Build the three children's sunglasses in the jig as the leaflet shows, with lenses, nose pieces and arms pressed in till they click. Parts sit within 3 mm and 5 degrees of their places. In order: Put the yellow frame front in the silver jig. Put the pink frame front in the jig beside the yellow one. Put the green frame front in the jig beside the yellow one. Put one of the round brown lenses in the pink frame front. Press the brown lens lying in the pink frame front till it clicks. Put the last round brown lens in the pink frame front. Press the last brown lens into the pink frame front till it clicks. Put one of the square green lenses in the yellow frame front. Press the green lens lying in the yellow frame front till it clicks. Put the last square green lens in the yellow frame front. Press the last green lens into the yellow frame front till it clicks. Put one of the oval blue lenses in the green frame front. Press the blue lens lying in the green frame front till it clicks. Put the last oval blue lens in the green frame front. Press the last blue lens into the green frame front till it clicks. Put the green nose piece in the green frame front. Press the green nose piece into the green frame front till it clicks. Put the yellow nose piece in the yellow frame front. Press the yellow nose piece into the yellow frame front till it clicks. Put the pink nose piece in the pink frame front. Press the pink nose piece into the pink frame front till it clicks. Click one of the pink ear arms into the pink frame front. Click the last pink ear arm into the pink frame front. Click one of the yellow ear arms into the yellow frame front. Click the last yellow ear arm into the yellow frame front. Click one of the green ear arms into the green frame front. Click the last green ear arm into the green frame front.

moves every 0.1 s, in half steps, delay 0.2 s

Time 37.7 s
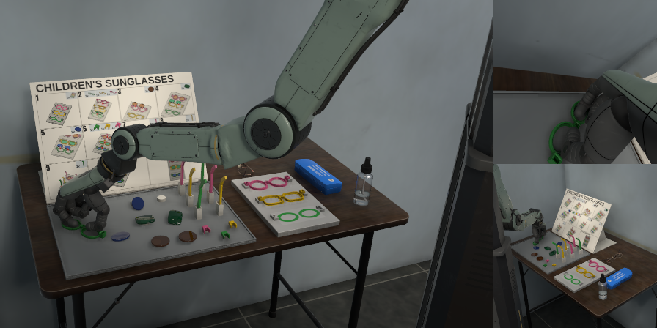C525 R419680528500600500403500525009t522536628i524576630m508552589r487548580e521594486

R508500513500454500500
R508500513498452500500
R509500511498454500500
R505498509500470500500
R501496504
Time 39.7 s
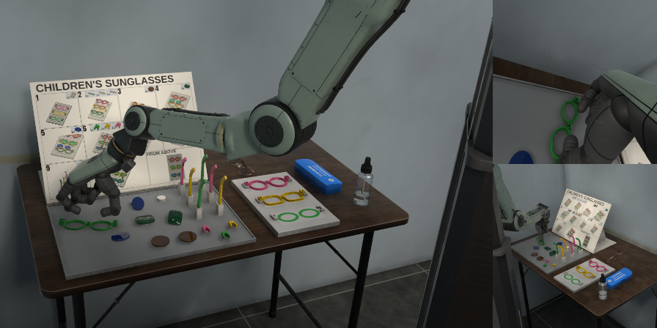C525 R423673532500600499402500517027t522524629i522589630m508552589r487548580e525596488

R506500499502546498500
R506500499502546500500
R506500499502546500500
R508500499500548498500
R506500499500548498500
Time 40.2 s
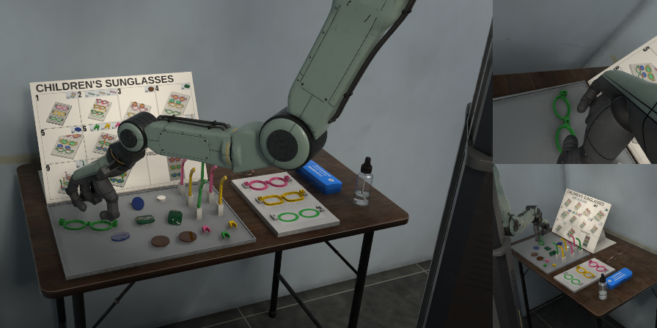C525 R425673532500600499416500554028t522524628i522589630m508552589r487548580e528598483

R506500499502548500500
R506500499502550500500
R508500499500554498500
R508500497500558498500
R508500499500560498500
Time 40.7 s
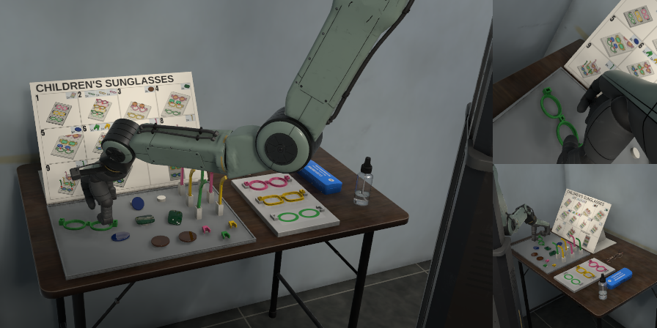C525 R427673532500600499455500589028t522524628i522589630m508552589r487548580e524597479

R506500499500550498500
R504500499500536498500
R504502499500522498500
R502502498500510498500
hold
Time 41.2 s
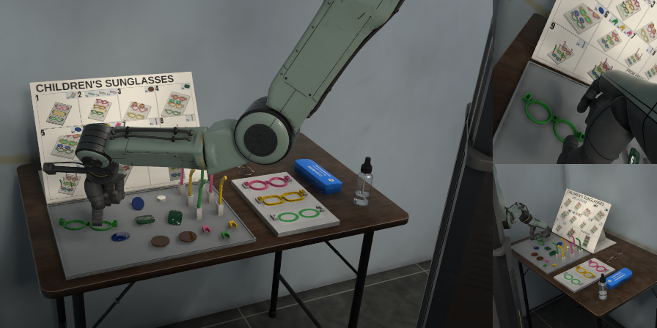C525 R429673531499600500493500600028t522524628i522589630m508552589r487548580e516594479

hold
R500522500498500498500
R500542500498502498500
R502538500
R500522500
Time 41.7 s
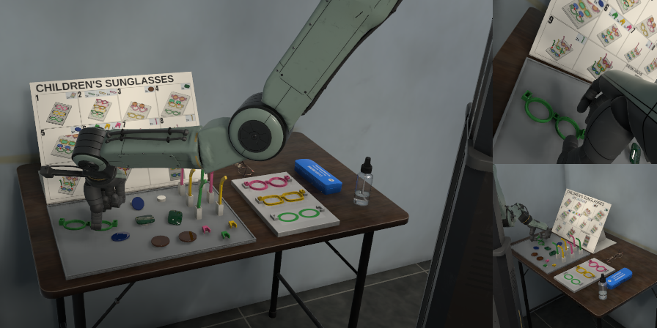C525 R429677531501600499496501600028t522524628i522589630m508552589r487548580e514592479

R500510500
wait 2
Rt500501500i500499500
Rt500505500i500496500
Ri500496501
Rt500504500i500496501
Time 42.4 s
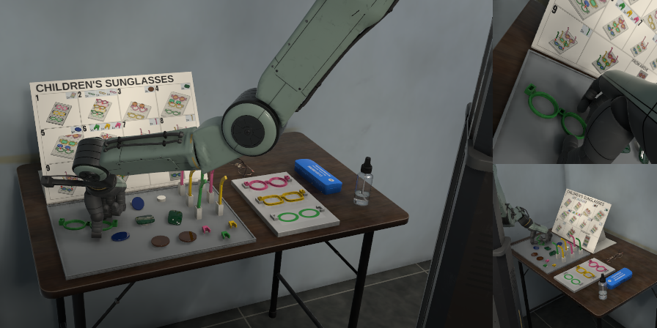C525 R429681531501600500497500600027t522524628i522588630m508552589r487548580e511591480

Rt500503500i500496501
Ri501496500
Rt500502500i501495500
Rt500499500i500499500
Rt500501499i500498499m500500498r500500498
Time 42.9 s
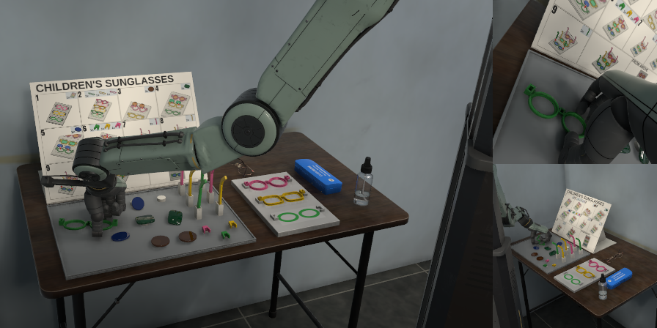C525 R429681531501600500497500600019t522529629i523583630m508552589r487548580e511591480

R502496500500500500500m500500496r500500497
R500488500t500504499i500496499r500500496
R500482500m500500497
R500484498m500500497r500501497
R500490500t501505499i501495499m500500497
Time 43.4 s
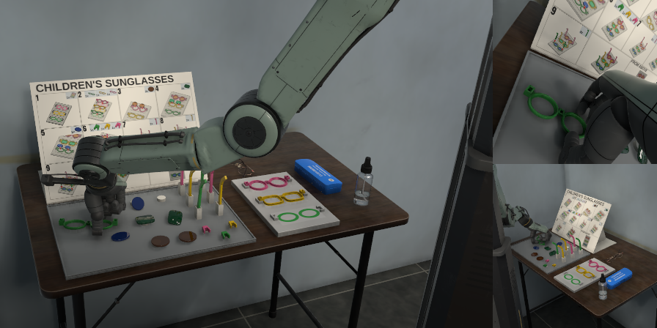C525 R429679531501600500497500600018t522530628i523582630m508552586r487548576e512592480

Ri501494498m500500496r500501497
Rt501504499i501495499m500500496r500501497
Rt500504499m500500496r500501497
R500496500m500501497r500501497
R500484500m500501498r500501497
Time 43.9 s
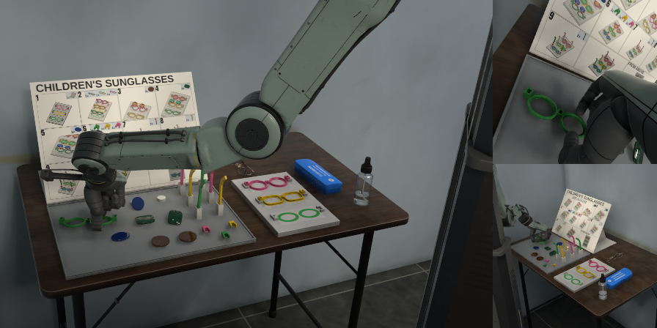C525 R429677531501600500497501600018t523530629i523581630m508553581r487550572e513592480

R500466500
R500440502498500498500
R503420505m500500499
R520414515500498500500t500505498i501495498
R537416527500496500500t500506497i501494497r500500499
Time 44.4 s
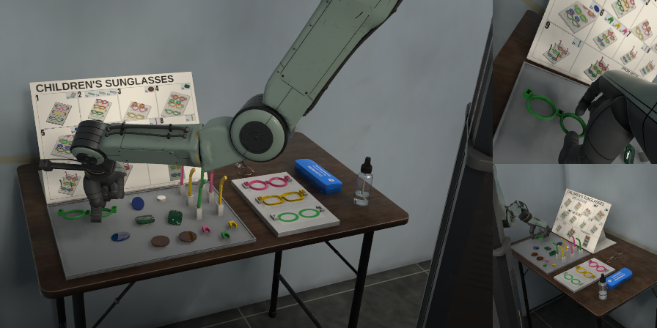C525 R429670532501600499497501600018t523530629i523581631m508553578r487551568e515593479

R563432541500494498500t500507497i501493497m500501499
R587454557500492498500t500508497i501492496
R604474563500490500500t500509497i501491496r500501500
R613484562500490500500
R617488557500490500500
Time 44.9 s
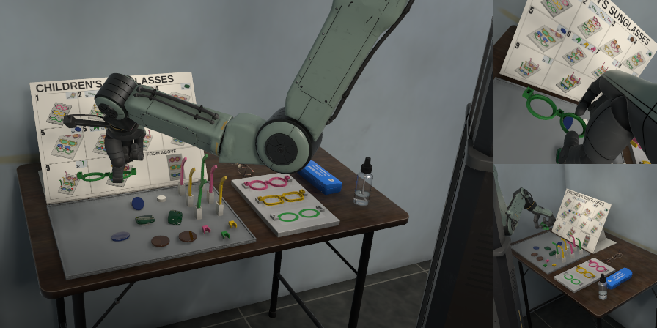C525 R442650540501600499492501600019t523530629i523582631m508554576r487551568e528598479

R620490549500490498500t501509497
R621490543500490498500
R622490537502490500500
R621490529502490500500
R620490523500490498500
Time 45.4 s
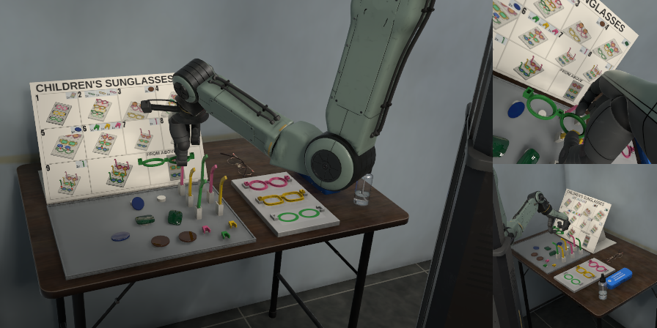C525 R475646555501600498481502598019t523530629i523581631m508554576r487552568e550603474

R615490516500492498500
R610492509502492498500
R606492505502492498500
R601492500500492498500
R595492497500494498500
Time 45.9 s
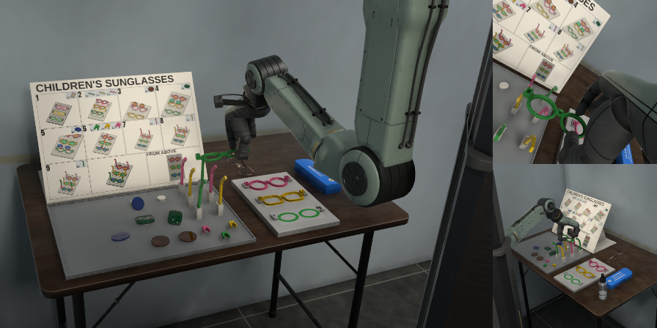C525 R507643560500600499472501596019t523530629i523581631m508554576r487552568e562604461

R592494495500494498500
R588500490500492500500
R587502488500494500500
R585522486500494498500
R581558483498494498500
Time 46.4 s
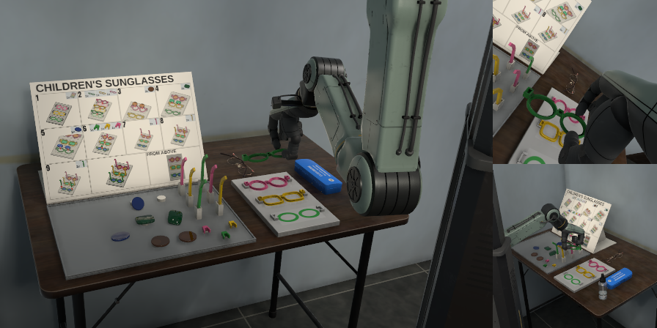C525 R534641559500600500465500594019t523530629i523581631m508554576r487552568e561602450

R560590486498496498500
R529606494
R508600497
R500576498
R498548500
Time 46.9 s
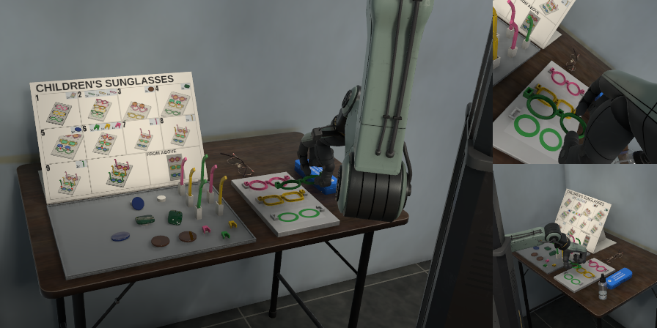C525 R551659556500600499461501592019t523530629i523581631m508554576r487552568e556601445

R498524500
R500510500
Rt500506498i501493498
Rt500504498i501496498
hold
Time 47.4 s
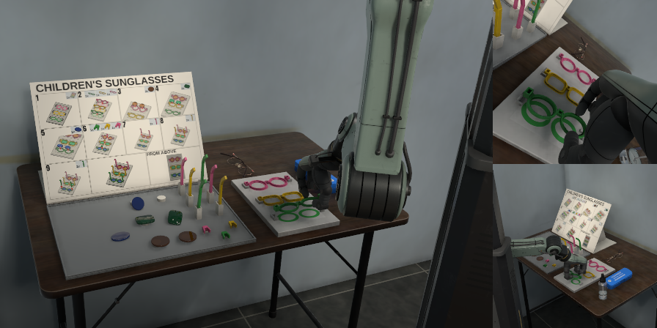C525 R551671555500600499461501592019t523530629i523581631m508554576r487552568e556602446

Rr500499500
R500504500502498500500t500503499m500499501
R500514500
R500520498
R500520500500498500500
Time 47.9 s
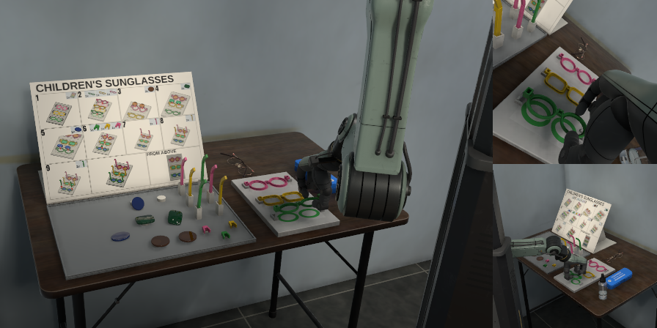C525 R551671555501600500460500592019t523530629i523582630m508554576r487551568e556601445

R500518500
R500518500
R500514500
R500510500
R500506500
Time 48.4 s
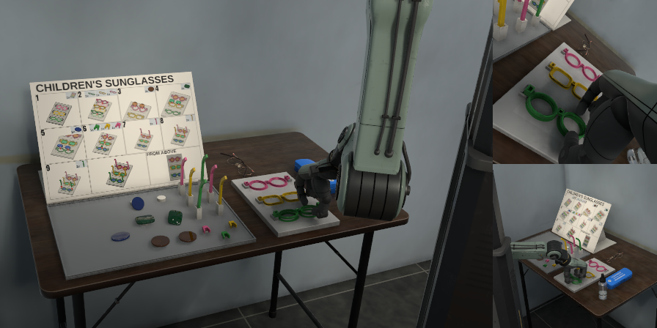C525 R551677555500600500459500591018t523530629i523582630m508553577r487551568e556602446

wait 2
R500500500t500502499i500498499
Rt500501500i500499500
Rt500499500i500501500
hold
Rt500498500i500502500
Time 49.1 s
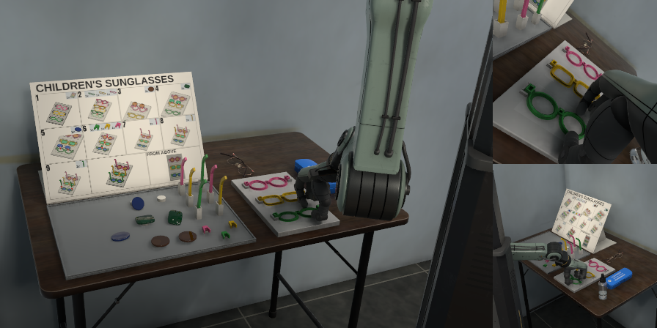C525 R551678555501600500459500591018t523530629i523582630m508553577r487551568e556602447

Rt500496500i500504500m500499504r500499504
Rt499495500i499506500m500500507r500498507
Rm500500507r500497508
R500496500t499500499i499501500m500500507r500499507
R500478500t500499499i500502500m500499506r500500505
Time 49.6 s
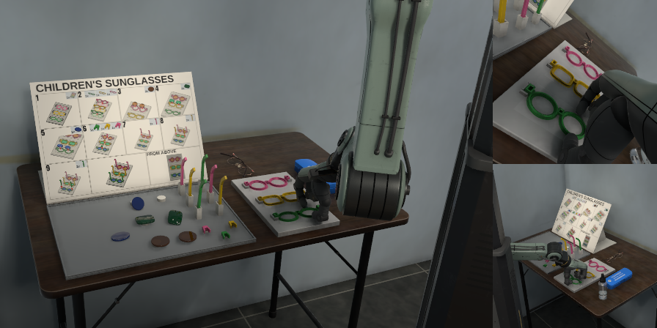C525 R551678555501600500459500591024t523526629i523586630m508553581r487550571e556602447

R498456500t500499500r500500503
R492430503m500500502
R479414507500502500500
R452422513500504500500
R427438518500506500500
